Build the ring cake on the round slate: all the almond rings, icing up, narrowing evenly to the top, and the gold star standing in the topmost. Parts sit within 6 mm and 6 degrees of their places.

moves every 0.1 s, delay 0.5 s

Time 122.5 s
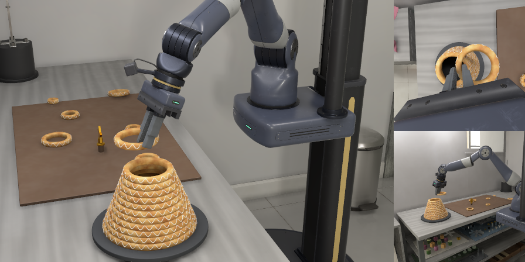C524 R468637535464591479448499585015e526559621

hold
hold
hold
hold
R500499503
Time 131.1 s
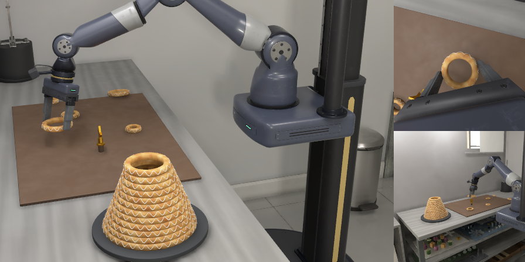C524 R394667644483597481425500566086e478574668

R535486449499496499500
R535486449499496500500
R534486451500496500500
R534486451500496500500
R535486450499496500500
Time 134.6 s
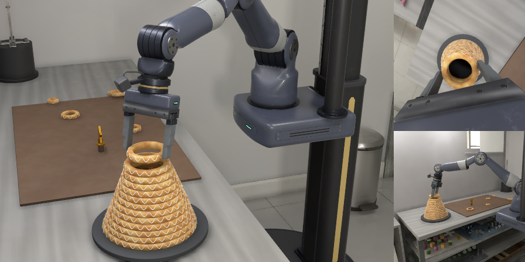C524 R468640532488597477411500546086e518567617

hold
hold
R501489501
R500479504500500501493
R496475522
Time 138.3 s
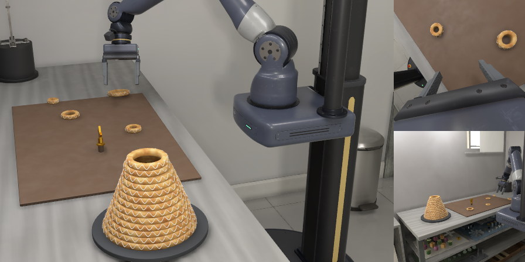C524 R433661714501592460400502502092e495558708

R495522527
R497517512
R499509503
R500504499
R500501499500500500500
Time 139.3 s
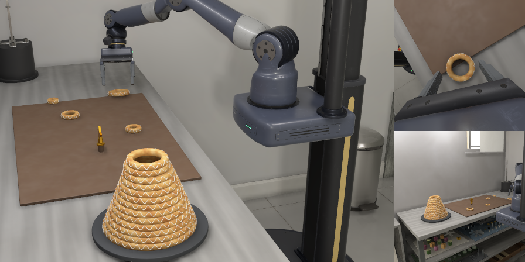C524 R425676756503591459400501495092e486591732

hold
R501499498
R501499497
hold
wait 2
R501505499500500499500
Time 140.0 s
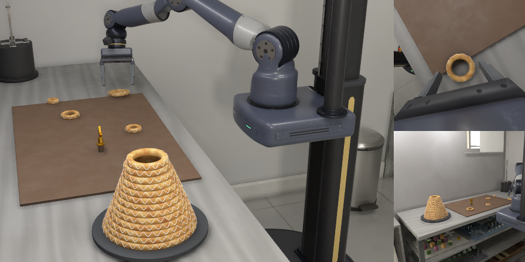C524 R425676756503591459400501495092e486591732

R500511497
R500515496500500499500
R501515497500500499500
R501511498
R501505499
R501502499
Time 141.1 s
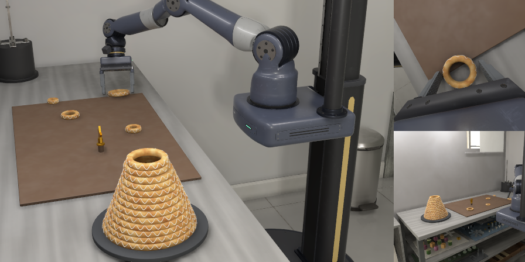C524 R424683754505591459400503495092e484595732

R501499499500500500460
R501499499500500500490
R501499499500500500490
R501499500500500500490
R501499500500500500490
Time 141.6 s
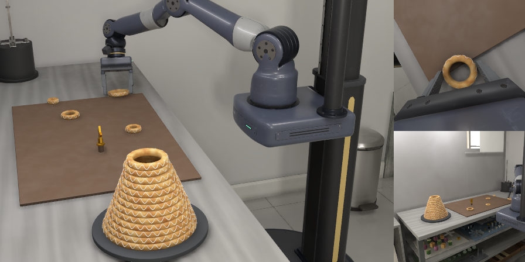C524 R425684754505591459400504495081e484596732

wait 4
R501489499
R501478496
R504470482501500500500
R508469464501501500500
R511473448
R513481441501501500500
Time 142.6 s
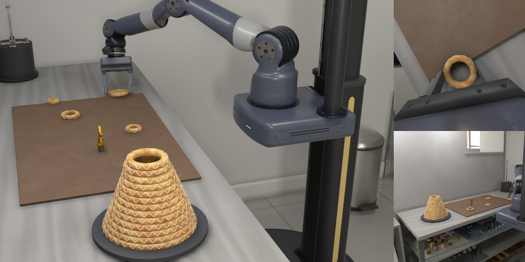C524 R425683754506591459400504495076e484596732

R513485438501502500500
R514486438
R514487438500502500500
R513487438501502500500
R513486436501502500500
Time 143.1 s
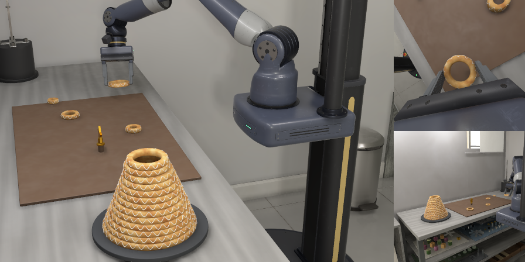C524 R429668733504592460400503497076e489571719

R513486437501502501500
R514487438501502501500
R514487438501502500500
R513486439501502500500
R513486437501503500500
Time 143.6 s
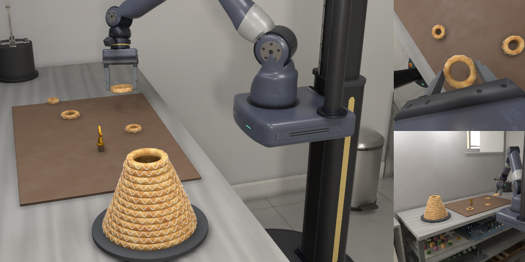C524 R435661699503593462400503501076e496553700

R513487437501503500500
R513487439501502500500
R513486438501502501500
R513487438501503501500
R513486437501503500500
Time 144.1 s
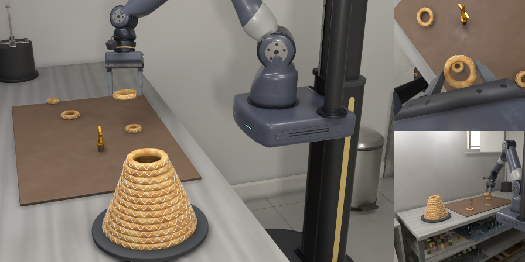C524 R442654664500594465400502506076e506544682

R512486438501502500500
R512486438500502500500
R512487438500502500500
R513487438501502500500
R513487438501502500500
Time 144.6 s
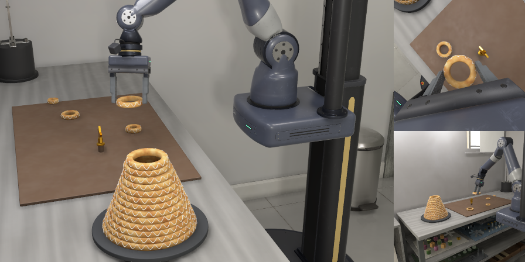C524 R449648630498595469401501511076e515540668

R513487438501502500500
R513486438501502500500
R513486438500502500500
R513487438500502500500
R512487439500502500500
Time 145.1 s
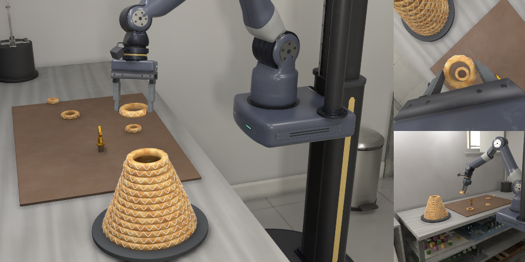C524 R456641595497596471401501515076e518542654

R512487439500502500500
R513488439500502500500
R513491441500501501500
R510501453
R506511470500500500500
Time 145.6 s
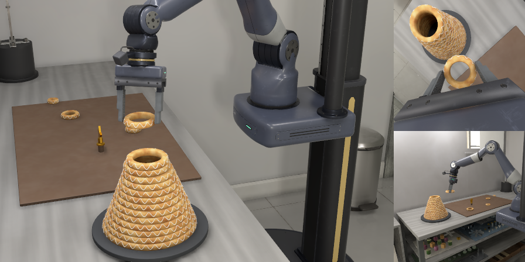C524 R462634564496596474402501519076e518548641

R503511486
R501507496
R501502501
hold
hold
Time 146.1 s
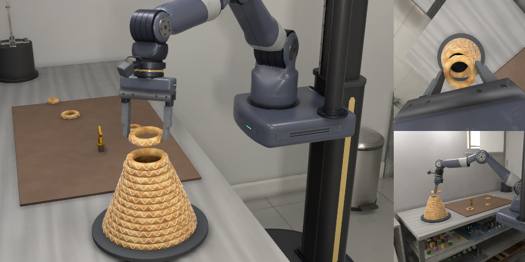C524 R469633532495597475402500521076e517567619

hold
hold
R500498503
hold
R500499503
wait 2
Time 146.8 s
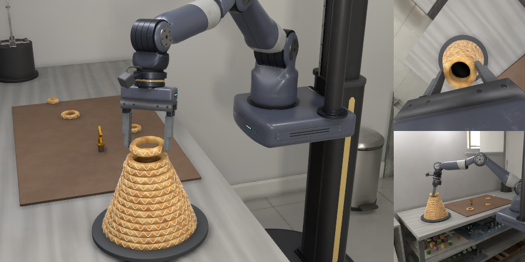C524 R469636531495597475402500521076e517568617

hold
R500505500
R500510499
R501510500
R501506501499501500513
R500503501
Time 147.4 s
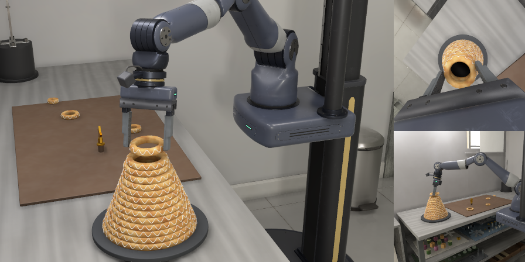C524 R469635532495597475402500521076e517568618

hold
hold
hold
hold
R501489501
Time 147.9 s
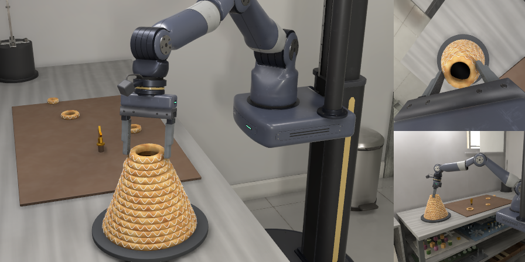C524 R469640531495597475402500522088e516569617

R501480505500500501493
R500476521
R497478538
R495487553
R495499560
R495508562
R495515561
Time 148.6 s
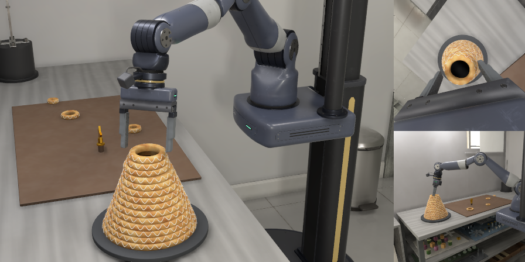C524 R469635533494597475402500522083e517567618

R495524558
R495531555
R496534552
R496535550
R496536551
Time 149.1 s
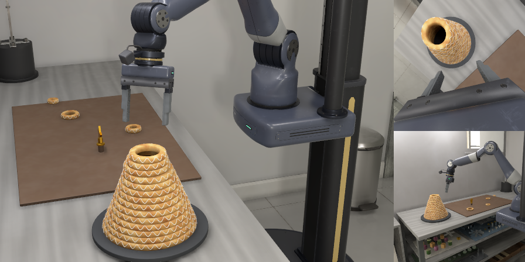C524 R466633562494596474402499522082e520549637

R496536550
R496537548
R496538544501500500500
R498535533
R499529519
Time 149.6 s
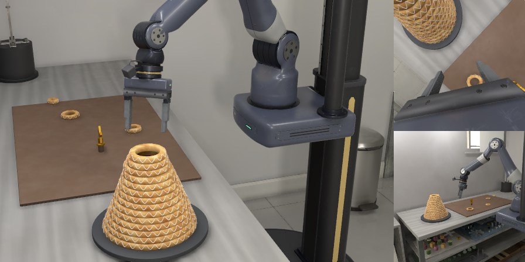C524 R463654594494596474402500522082e518543651

R500519508
R500509503
hold
R501500500
hold
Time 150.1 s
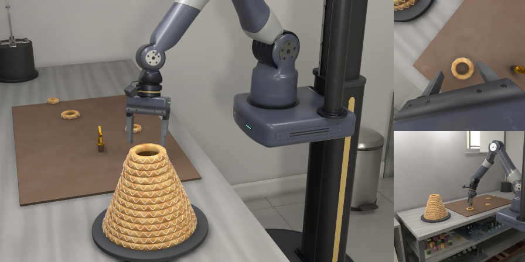C524 R461673613494597475402500521082e508548653

hold
R500499501
hold
hold
hold
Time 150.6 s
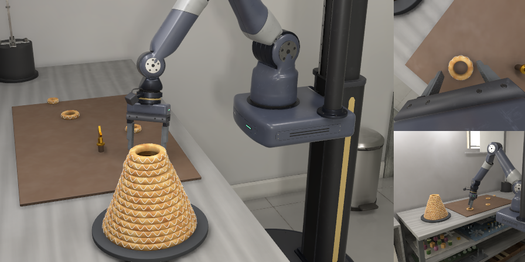C524 R461675614494597475402500522082e507549653

R500500500
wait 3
R500506501
R500512501
R500515501
R500515501
R500511501
R501506500
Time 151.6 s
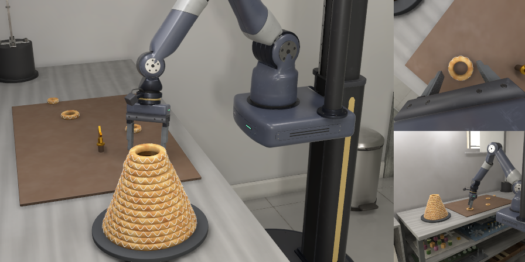C524 R461676614494597475402500522082e506549652

hold
R501500501
R500500501500499500460
R500500501500499500460
R500500501500500500460
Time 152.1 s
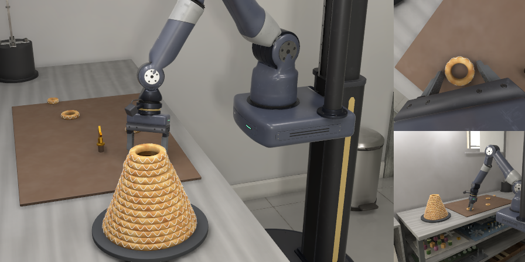C524 R461683614494597475402500522082e502554650

R500500501500500500460
R500500501500500500490
R500500501500500500490
R501500501500500500490
R501500501500500500490
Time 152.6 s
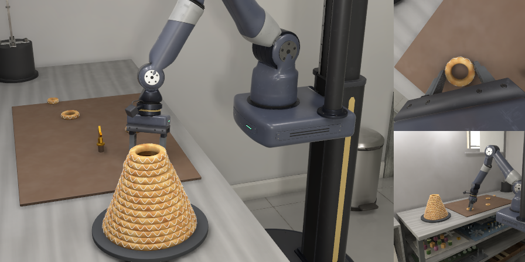C524 R461684613494597475402500521068e502554650

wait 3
R501490501
R501478499
R501466487500502500500
R503458474500503500500
R504455462500503500500
R505458455499504500500
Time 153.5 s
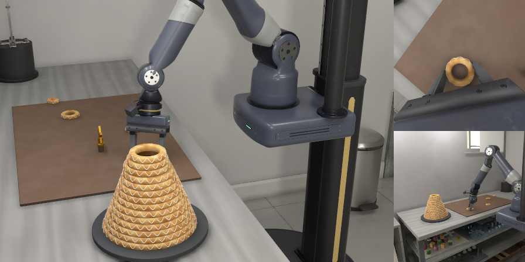C524 R461683614495597475402500521065e502554650

R505459452499505500500
R505459451499505500500
R505460451500506500500
R505461451500506500500
R505462450499505500500
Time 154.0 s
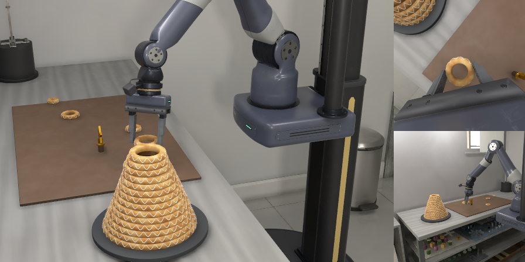C524 R462663601493597476403500525065e513546651

R505464450499505500500
R506470448499505500500
R506475443499505500500
R506482441499505500500
R506489443499504500500
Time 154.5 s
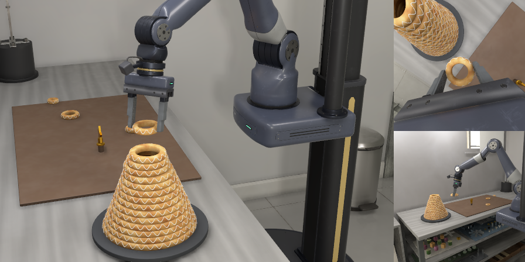C524 R465641573490597476407499536065e521545644

R505501456499502500500
R503510473499501500500
R501510488
R500507497
hold
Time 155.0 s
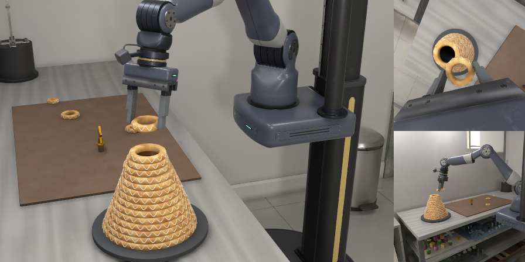C524 R468628542488597477410500544065e520555628

hold
hold
hold
hold
hold
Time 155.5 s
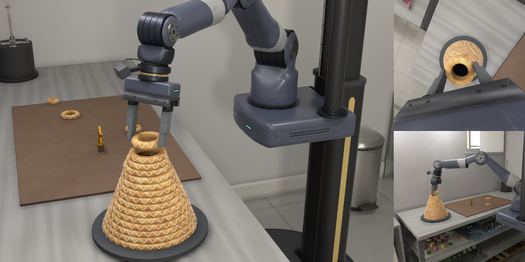C524 R469632531488597477411500546065e519566618

hold
hold
R500505501
R500510500
R500510500
R500506501500500500514
hold
R501500501
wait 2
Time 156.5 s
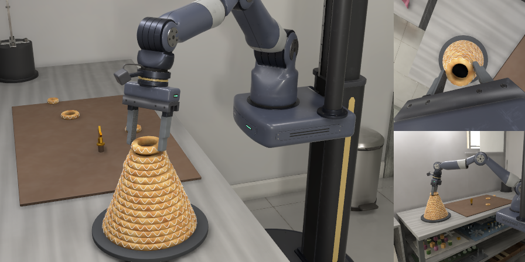C524 R468635531488597477411500546065e518567617

hold
R500488502
R499478505500500500493
R491475521
R482480540
R476489554
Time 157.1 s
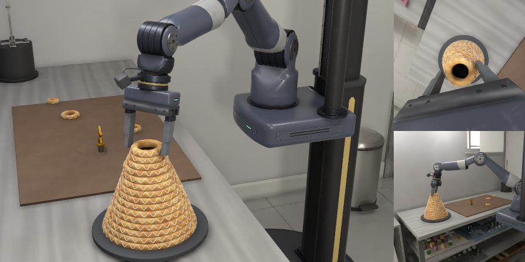C524 R469637531488597477411500546079e518567617

R475500558
R474507561
R474510560
R473513560
R473515560
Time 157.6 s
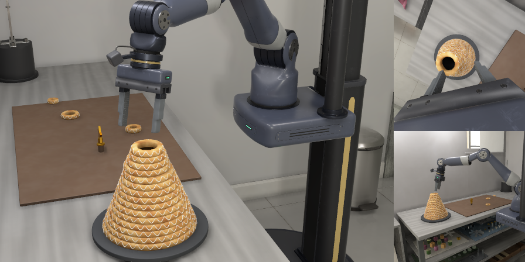C524 R463627543488597477411500546072e518560624

R474515559
R474515559
R474515558
R474516559
R474516559
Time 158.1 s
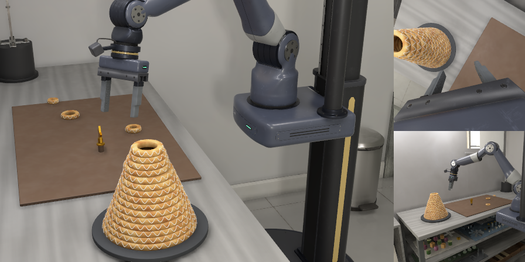C524 R447634578489597476411501546072e514548645

R474516558
R473516559
R474515558
R475515558
R474515558
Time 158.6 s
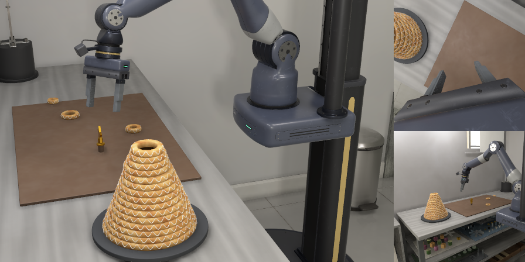C524 R432643610489597476411501545072e507547657

R474516559
R474516559
R474516559
R474515558
R474515558
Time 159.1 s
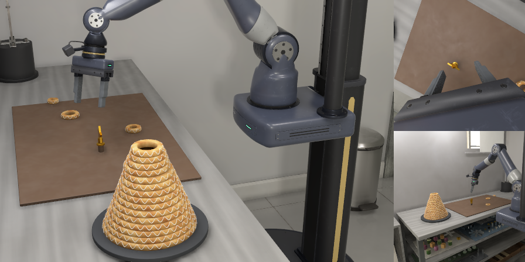C524 R419651639489597476411501545072e498551667

R474516557
R474518557
R475520554
R482523541501501501500
R489524527
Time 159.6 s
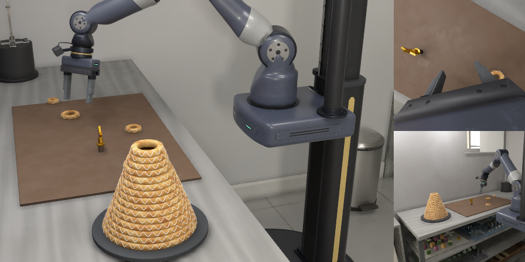C524 R404660671489596476411501545072e486561681

R495517512
R499510503
hold
hold
hold
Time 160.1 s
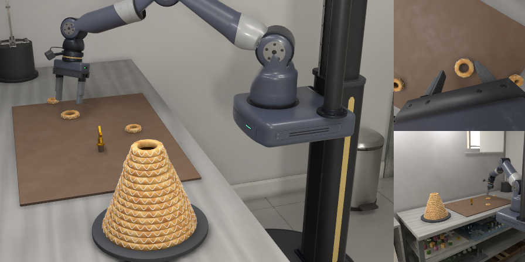C524 R391673699488597477411500546072e474582697

hold
hold
R501500499
R502500499
R502499499
hold
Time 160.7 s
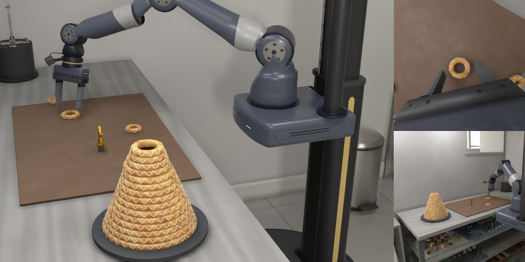C524 R391676700488597477411500546072e473584697

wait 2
R501505500
R502511500
R502514499
R501513500
R501509500
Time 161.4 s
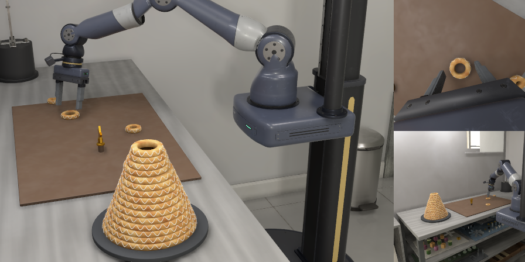C524 R391676700488597477411500546072e473583697

R501506500
hold
hold
hold
R501499500500500500460
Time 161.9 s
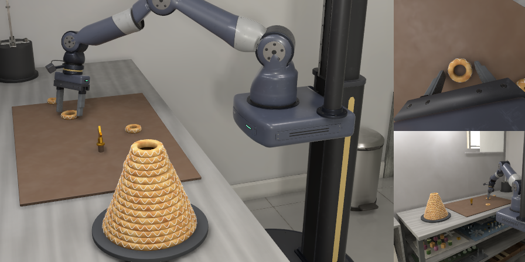C524 R391682699488597477411500546072e472587697

R501499500500500500460
R501499500500500500460
R501499500500500500460
R501499500500500500490
R501499500500500500490
R501499500500500500490
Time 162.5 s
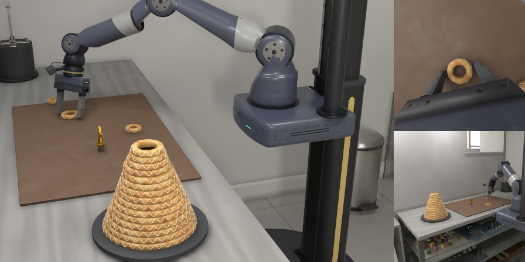C524 R391683699488597477411500546067e472587697

R501499500500500500490
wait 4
R502488500
R503477497
R510469482
R518469463
R524472451
R526478446
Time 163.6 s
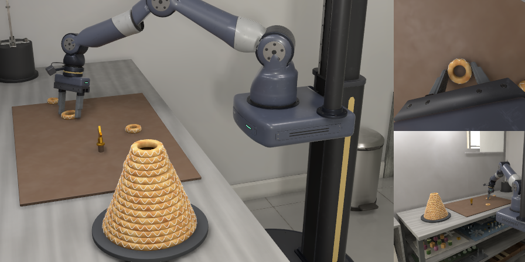C524 R391683699488597477411500546057e472587697

R527480443
R528481443
R528481442
R527482444
R528482443
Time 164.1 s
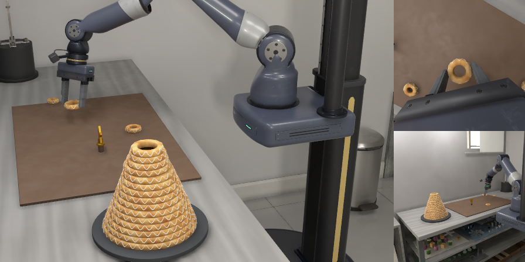C524 R399668682488597477411500546057e479571690

R528482444499499500500
R527481443
R527482444
R528481442
R528481443
